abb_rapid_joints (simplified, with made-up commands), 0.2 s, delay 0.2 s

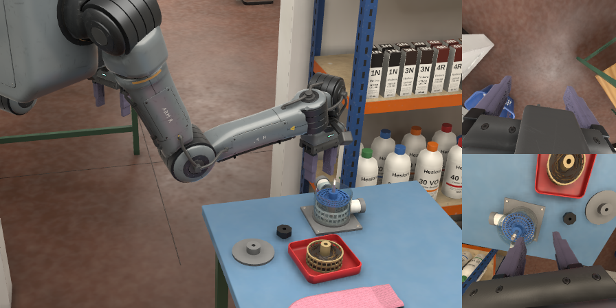R joints 20 0 28 86 -33 -106 -69, 506 -386 153, 1 0 -100, -96 27 -1, 47. L joints 15 3 5 84 8 -99 -14, 515 312 110, 0 0 -100, 0 -100 0, 94. Torso joints 619. Base. Camera -739 -1063 975, 70 53 -49, 61 -79 2
T_ROB_R: MoveAbsJ [19.6,0.3,27.6,86.3,-32.9,-106.1,-68.9], v10, fine, tool0;
T_ROB_R: g_MoveTo 47.3;
T_ROB_L: MoveAbsJ [14.9,2.7,5.2,83.9,8.1,-99.1,-13.7], v10, fine, tool0;
T_ROB_L: g_MoveTo 94.0;
Set_torso [618.7];
Set_base [0.0,0.0,0.0];

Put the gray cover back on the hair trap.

T_ROB_R: MoveAbsJ [6.1,-8.5,30.3,106.5,-31.8,-110.3,-74.0], v500, fine, tool0;
T_ROB_L: MoveAbsJ [14.8,2.7,5.2,84.0,8.1,-99.1,-13.7], v10, fine, tool0;
Set_base [-0.1,0.0,0.0];
